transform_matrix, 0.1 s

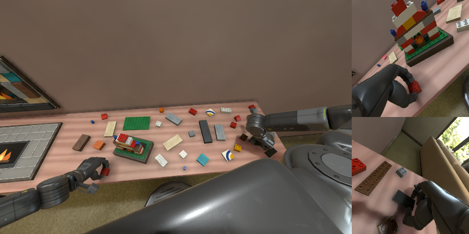R 176 -547 13, 0 0 -100, -52 -86 0, 15, tips 17 26 107, 17 68 107, 6 44 64, -10 41 58, -21 40 52. L 312 250 26, 0 0 -100, -90 43 0, 26, tips 15 -25 124, 24 -67 125, 6 -66 125, -10 -43 56, -22 -41 51. Base. Head -20 54. Camera 59 -26 664, 55 -20 -81, -34 -94 0
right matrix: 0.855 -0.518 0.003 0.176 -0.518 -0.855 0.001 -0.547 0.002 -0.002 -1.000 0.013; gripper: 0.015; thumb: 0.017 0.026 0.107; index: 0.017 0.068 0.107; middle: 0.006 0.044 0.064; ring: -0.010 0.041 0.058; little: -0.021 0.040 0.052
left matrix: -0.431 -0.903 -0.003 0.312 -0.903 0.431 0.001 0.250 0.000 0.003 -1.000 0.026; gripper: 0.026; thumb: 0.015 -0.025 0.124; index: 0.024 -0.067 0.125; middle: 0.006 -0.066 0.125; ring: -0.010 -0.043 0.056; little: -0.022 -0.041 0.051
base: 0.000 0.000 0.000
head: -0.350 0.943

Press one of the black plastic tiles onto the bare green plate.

right matrix: 0.855 -0.518 0.002 0.176 -0.518 -0.855 0.000 -0.547 0.001 -0.001 -1.000 0.018; gripper: 0.001; thumb: 0.018 0.037 0.102; index: 0.019 0.058 0.103; middle: 0.006 0.044 0.063; little: -0.021 0.041 0.051
left matrix: -0.431 -0.902 -0.003 0.312 -0.902 0.431 0.001 0.250 0.000 0.003 -1.000 0.026; gripper: 0.011; thumb: 0.017 -0.046 0.118; index: 0.023 -0.058 0.123; middle: 0.005 -0.056 0.121; ring: -0.011 -0.043 0.056; little: -0.021 -0.041 0.051
